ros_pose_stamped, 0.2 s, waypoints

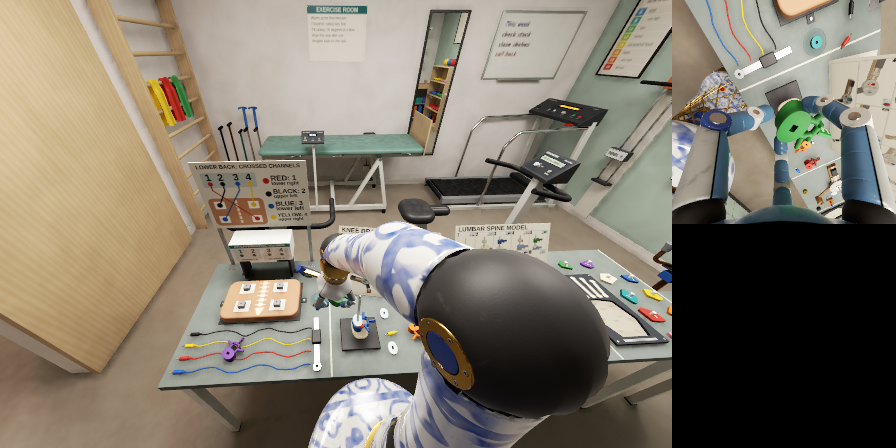R 406 94 285, 22 3 -97, 55 -83 10, 43, tips 0 -22 144, 31 13 146, -31 13 146. Base. Camera 25 139 852, 78 -12 -61, -15 -99 0
pose: {position: {x: 0.4062, y: 0.0936, z: 0.2853}, orientation: {x: 0.950, y: 0.291, z: 0.111, w: 0.019}}
gripper: {position: 0.0432}
thumb: {thumb_x: 0.0000, thumb_y: -0.0219, thumb_z: 0.1438}
index: {index_x: 0.0306, index_y: 0.0129, index_z: 0.1462}
middle: {middle_x: -0.0312, middle_y: 0.0128, middle_z: 0.1459}
base: {forward: 0.0000, left: 0.0000, turn_left: 0.000}

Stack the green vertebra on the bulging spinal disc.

pose: {position: {x: 0.4074, y: 0.0327, z: 0.3153}, orientation: {x: 0.997, y: 0.044, z: 0.047, w: 0.045}}
gripper: {position: 0.0292}
thumb: {thumb_x: 0.0000, thumb_y: -0.0220, thumb_z: 0.1434}
index: {index_x: 0.0177, index_y: 0.0106, index_z: 0.1429}
middle: {middle_x: -0.0188, middle_y: 0.0103, middle_z: 0.1425}
base: {forward: 0.0002, left: 0.0004, turn_left: 0.000}
